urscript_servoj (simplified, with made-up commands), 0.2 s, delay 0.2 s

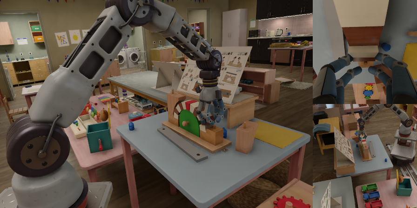R joints 52 39 87 -4 54 8, 679 -505 117, -4 -4 -100, 53 -85 1, 42, tips 19 -30 146, 18 28 146, -18 16 143, -18 -15 143. Torso joints 332. Base. Camera -126 -319 472, 95 5 -31, 2 -100 -9
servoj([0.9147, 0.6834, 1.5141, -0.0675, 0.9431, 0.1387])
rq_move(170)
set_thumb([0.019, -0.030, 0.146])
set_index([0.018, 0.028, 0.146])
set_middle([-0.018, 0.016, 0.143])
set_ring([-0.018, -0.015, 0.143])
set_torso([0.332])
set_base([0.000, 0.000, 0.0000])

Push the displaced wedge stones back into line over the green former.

servoj([0.9082, 0.6848, 1.5129, -0.0681, 0.9437, 0.1455])
rq_move(202)
set_thumb([0.019, -0.016, 0.143])
set_index([0.018, 0.009, 0.141])
set_middle([-0.018, 0.010, 0.142])
set_ring([-0.018, -0.010, 0.142])
set_base([0.000, 0.000, 0.0001])
